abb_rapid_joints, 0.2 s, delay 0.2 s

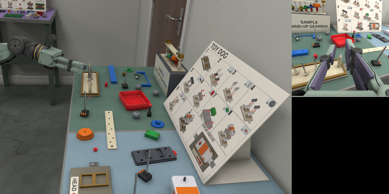R joints -109 64 76 124 88 38 10, 712 223 110, 92 -33 -20, -32 -94 11, 21. Torso joints 544. Base. Camera 750 -743 497, 21 86 -46, 98 -18 10
MoveAbsJ [-108.5,64.4,75.9,124.2,87.7,38.0,9.6], vmax, fine, tool0;
g_MoveTo 21.0;
Set_torso [544.1];
Set_base [0.0,0.0,0.0];

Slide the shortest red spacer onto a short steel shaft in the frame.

MoveAbsJ [-94.5,84.1,71.3,128.7,100.5,48.7,-33.3], vmax, fine, tool0;
Set_base [0.0,-0.1,0.0];
